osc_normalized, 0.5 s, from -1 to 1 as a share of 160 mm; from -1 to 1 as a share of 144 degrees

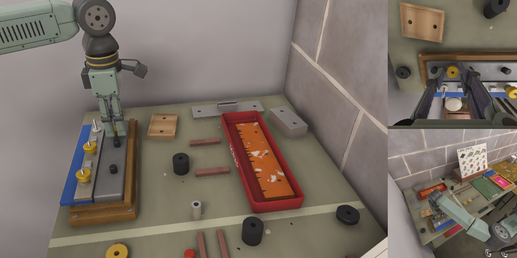R 824 1 79, 0 0 -100, -82 -57 0, 36. Base. Camera 391 -442 484, 71 39 -59, 47 -88 -3

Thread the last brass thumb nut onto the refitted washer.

[0.001, 0.001, -0.026, 0.000, 0.000, 0.000, 0.75, 0.000, 0.000, 0.000]
